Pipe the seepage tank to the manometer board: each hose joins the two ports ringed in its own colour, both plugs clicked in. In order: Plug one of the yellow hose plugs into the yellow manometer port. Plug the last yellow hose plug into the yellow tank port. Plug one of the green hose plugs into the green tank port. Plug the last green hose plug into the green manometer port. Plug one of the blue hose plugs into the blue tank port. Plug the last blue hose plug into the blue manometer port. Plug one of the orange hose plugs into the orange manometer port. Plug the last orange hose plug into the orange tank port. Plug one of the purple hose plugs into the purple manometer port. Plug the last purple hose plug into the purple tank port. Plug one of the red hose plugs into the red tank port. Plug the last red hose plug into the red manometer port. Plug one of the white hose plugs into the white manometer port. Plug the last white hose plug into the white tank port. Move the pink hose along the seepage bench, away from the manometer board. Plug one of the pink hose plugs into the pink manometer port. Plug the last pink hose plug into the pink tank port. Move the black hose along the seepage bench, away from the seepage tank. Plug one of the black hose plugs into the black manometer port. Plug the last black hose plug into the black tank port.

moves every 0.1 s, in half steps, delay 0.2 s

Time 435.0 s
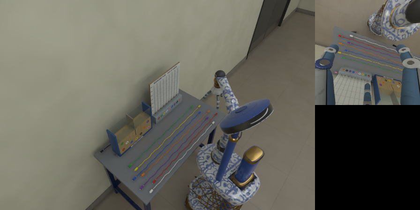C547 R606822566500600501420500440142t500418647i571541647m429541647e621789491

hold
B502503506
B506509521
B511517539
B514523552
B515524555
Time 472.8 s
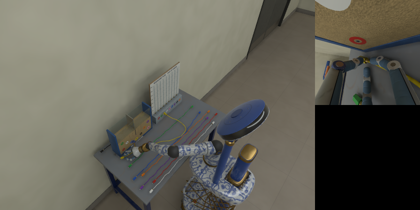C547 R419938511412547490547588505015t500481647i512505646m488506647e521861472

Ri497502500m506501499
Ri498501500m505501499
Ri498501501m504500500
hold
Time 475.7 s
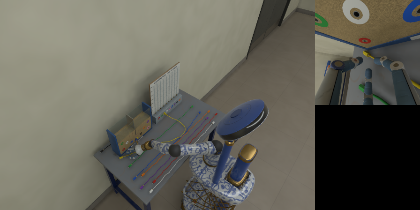C547 R426930512412547490547588505029t500479647i519514648m481513647e523852469

R503500500
hold
hold
hold
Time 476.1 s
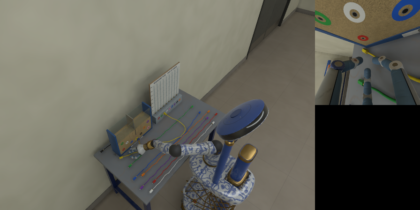C547 R430930512412547490547588505025t500480647i517510647m482510647e524850468

hold
Rt500502500i498498500m502499500
hold
Ri499499500m502499500
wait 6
R479506497500508500500
R456514495500518500500
R445518491500522500500
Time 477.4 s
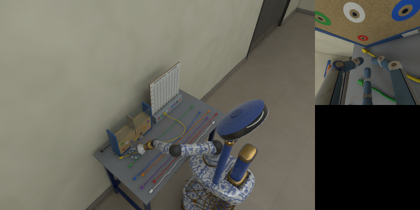C547 R428931512412547492547588504023t500481646i517510647m483510647e524851468

R448520491500520500500
R455522493500516500500
R466526497500510500500
R476524499501506502500
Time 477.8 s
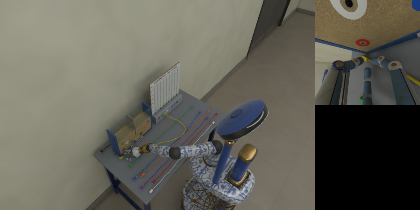C547 R418934511412547503547588498023t500481646i517510647m483510647e523856466

R486520502
R493514501
Ri500506501m500505501
Ri500510501m500509501
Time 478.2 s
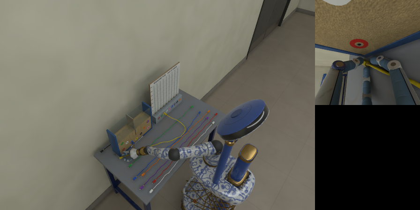C547 R414938511412547507547588497020t500481646i516505646m484506646e522862467

R497510500i500514502m499513501
Ri489504501m511503500
Ri479497493m521496493
Rm522496492
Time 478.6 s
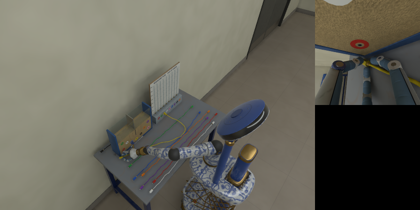C547 R414937511412547507547588497020t500481647i516507647m485507646e522862467

Ri484499493m524494487
Ri484499494m525495485
Ri483500494
Ri482500493
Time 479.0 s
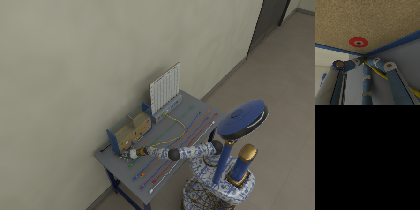C547 R414938510412547506547588497010t500481646i509503645m491503646e522862467

hold
hold
hold
R510492502
R523478502
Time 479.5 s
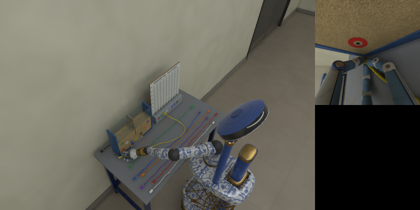C547 R413938511412547506547588497008t500481646i507502645m491502645e522862467

R540462501i483499492m524496485
R556454498i482498492m524495485
R565448493i481498492
R565444487500496500500
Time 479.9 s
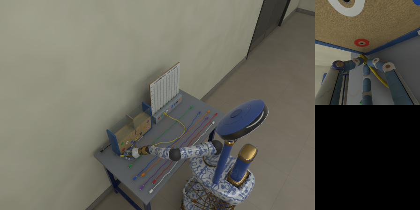C547 R420933511412547507547588497008t500481646i507502646m492503646e523857464

R538450468500490500500i481497491m525495484
R506464451499484498500i481497491
R487506456499480498500
R482546476500480500500
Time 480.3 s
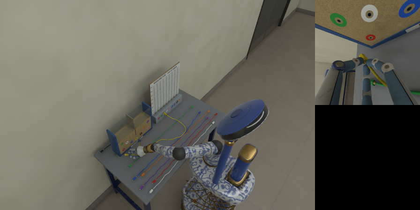C547 R430923506412547502547588499008t500481646i506502646m491502646e529845458

R487564490500484500500
R493558495498488501500
R497544500498492501500
R498532501500494500500
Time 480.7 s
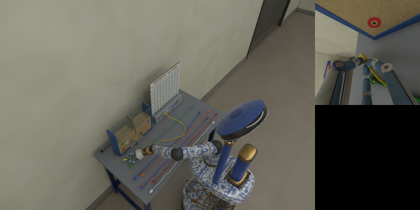C547 R426933500412547490547588505007t500481646i505502647m490502646e525852461

R500518500
hold
hold
R500500500i481498491
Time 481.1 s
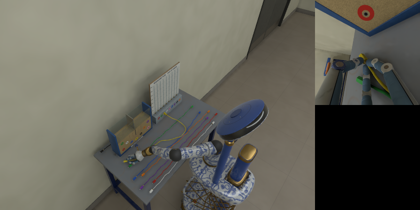C547 R426937500412547488546588506007t500481646i505501647m490502646e524856462

Rt500488500i498502498m506501495
Rt500483500i511507500m489507499
Rm489507499
Ri511507499m489507498
Ri508504500m487509499
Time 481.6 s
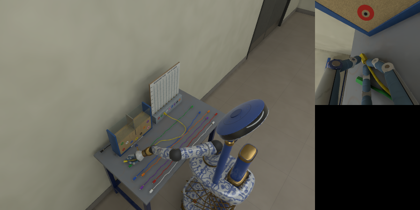C547 R426937500413547488547588506018t500471647i508503646m488503645e524856462

Ri503501501m485512502
Ri500500503m487513506
Ri498499503m499508505
Ri498499501m511502503
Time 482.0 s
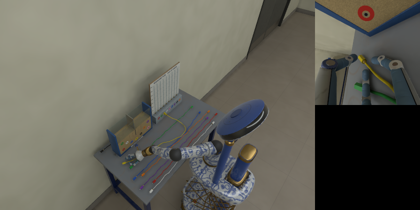C547 R426937500413547488547588506039t500464647i519509646m476508643e524856463

Ri498499499m516501502
Rm516501501
Ri500500499m518497498
Rm513497496
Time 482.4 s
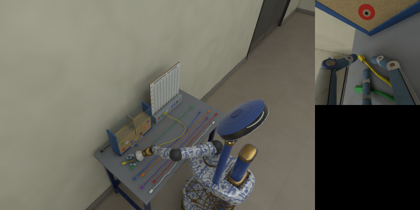C547 R426937500413547488547588506036t500464647i517508648m479509648e524856462

R500500503m503497495
R503482503500498497500m492501498
R505464503502496493500m488503501
R512458505505488481500i501501500m490504502
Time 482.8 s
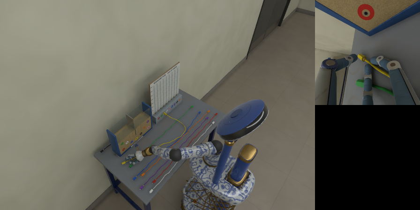C547 R426937500413547488547588506025t500464646i516507647m494505645e524856462

R519460507509480467500i501502500m495503502
R523468512511478460500m498503501
R526476512511478460500i501502500e505470525
R518486509507486471500
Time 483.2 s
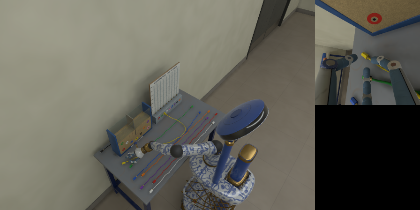C547 R429930501421559483557581513034t500464646i517508647m482508646e526846466

R508494506
R501498502500498497500
hold
hold
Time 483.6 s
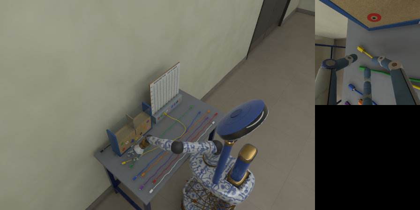C547 R433927503436574479570567523036t500464646i518510647m482510646e527842469

hold
hold
Rt500517500
hold
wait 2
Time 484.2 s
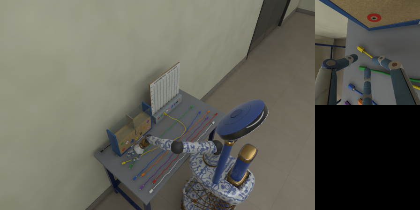C547 R433927503437574479570567524033t500468647i518510647m482510646e527842469

hold
hold
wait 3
R481510493
R460520484
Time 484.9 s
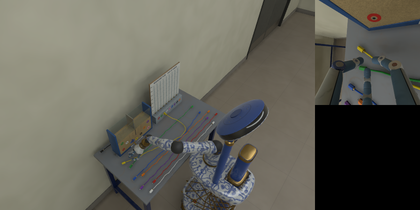C547 R433927503437574479570567524025t500481646i518510647m482510646e527842469

R448524478
R449524480
R459528485
R470532489
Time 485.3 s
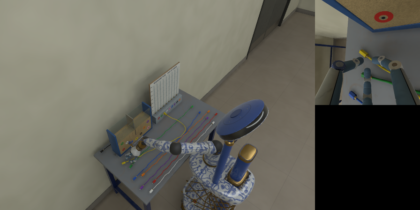C547 R425931500437575479571567524025t500481646i518510647m482510646e524847470

R485530494
R495524497
R499514498
Ri501505500m499504501
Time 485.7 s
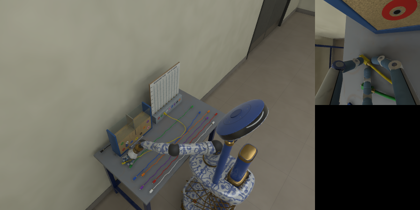C547 R419937498437574479570567524023t500481646i518508646m482509646e522855472

Ri502509502m498507503
Ri504513503m497511504
Ri492504503m511501502
Ri483498498m516497498
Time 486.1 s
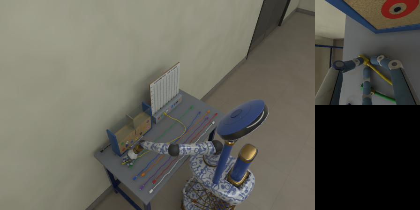C547 R419938497436574479570567524022t500481646i517508645m484508646e521856473

Ri482499498m517497497
Ri480498494m520495492
Ri477498490m523494488
Rm523495488
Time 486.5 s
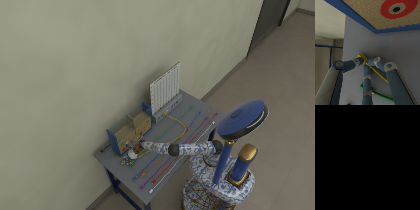C547 R419938498436574479570567524011t500481646i510504647m491504647e521856473

Ri478500490m522497488
hold
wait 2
R501486502498500501500
R505464503498504504500
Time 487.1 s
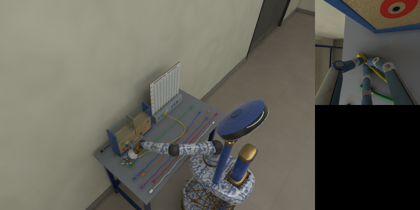C547 R419938498436574479570567524009t500481646i509502647m491502647e521856473

R517444514493512511500
R530436524490520519500
R542442528488526526500e528438474
R550452526490526529500e529452463
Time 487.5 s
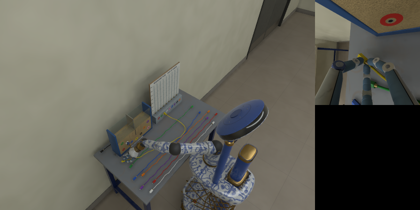C547 R422930500431569480567572517009t500481646i509503648m491503648e523850471

R559472521500526531500e526476447
R567490517508526532500
R571500514514526533500
R574502514517526530500
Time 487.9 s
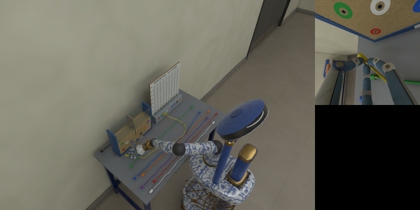C547 R433921505415552493552586503009t500481646i509503648m491503648e529840464

R572500515523530518500
R570500512525534505500
R569500510523534496500
R564500511521534491500
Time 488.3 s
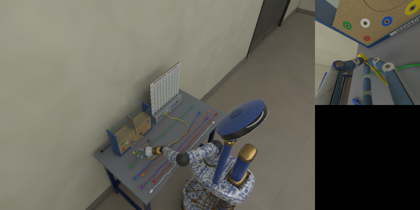C547 R448921509408536517538592506009t500481646i509503648m491503648e535845447

R555500519516536484500
R547498528506536479500
R533498540492534478500
R520498551479530478500
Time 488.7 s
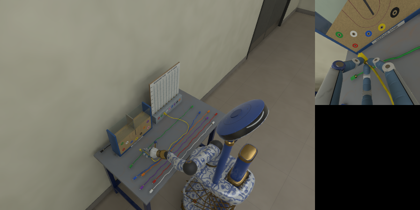C547 R463921514422542546549587505010t500481646i509503648m491503648e547845431

R508500556472528479500
R501502557471526480500
R482510559470524486500
R462518560469522494500
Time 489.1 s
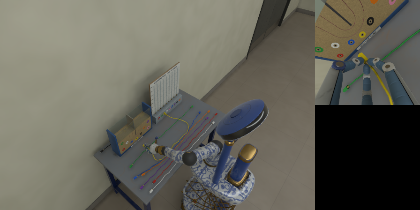C547 R466921524438559552559579482010t500481646i509503648m491503648e545833442

R451522557473520499500
R450520547478516502500
R460516536484510503500
R469512528490504501500
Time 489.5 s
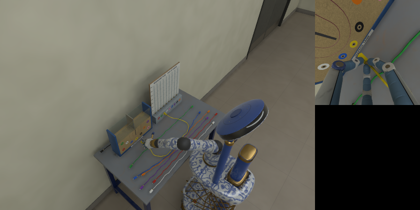C547 R458926536448571548557570458010t500481646i509504648m491503648e537826465

R483508517496502501500
R493504504498500501500
R499500498
hold
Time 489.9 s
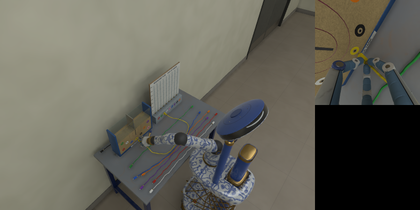C547 R453928541449573545555568451010t500481646i509504648m491503648e532828476

hold
R500500500
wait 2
R494496505500504500500
R488492507500508500500
R488494507
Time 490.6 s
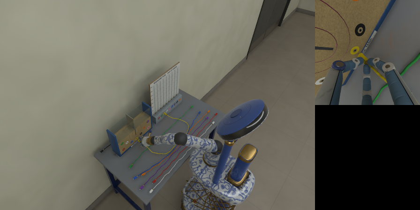C547 R453928541449573545555568452010t500481646i509504648m491503648e532828477

R491498505
R492500506
R492500506
R494500508
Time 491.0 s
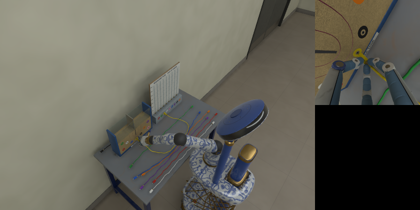C547 R450927543450573547553568450010t500481646i509504648m491503648e531829477

R492500506501500502500
R495502504509500511500
R497502503518500521500
R498502501522500526500
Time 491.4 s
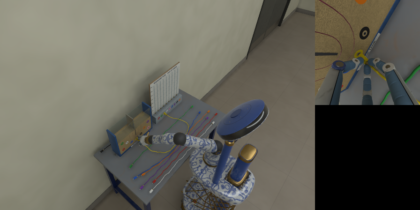C547 R449927544450573547553568450010t500481646i509505648m491505648e531830478

R498500501523500528500e493578407
R498500504526502528500
R498500504526502528500e499606418
R495500504526500528500
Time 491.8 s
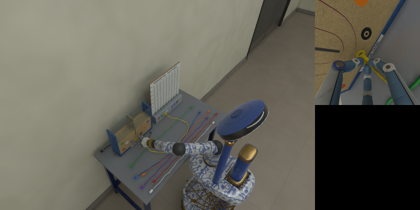C547 R449928544440558555541582460011t500481646i508506648m491506648e529841462

R497500505523500528500
R494498505517500520500
R495498507510500512500
hold
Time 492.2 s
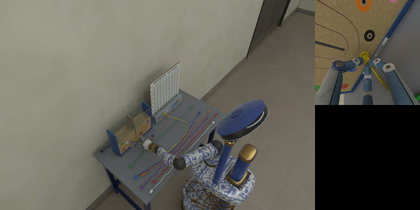C547 R449928543431534564523594476012t500481646i508507648m490506648e531866445

hold
hold
R494496508
R493496511
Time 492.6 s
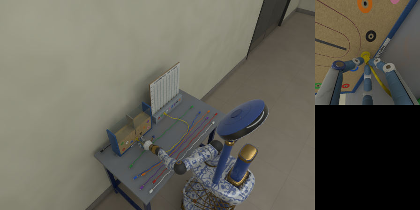C547 R449928543430530565520595478012t500481647i508507648m490506648e531868443

R490496513
R487498516
R484498518
R481498521
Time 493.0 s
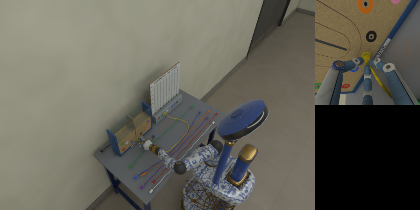C547 R449927544430530565520595478012t500481647i509507648m490507648e531868444

R480498522
R484498518
R483498520
R484498518
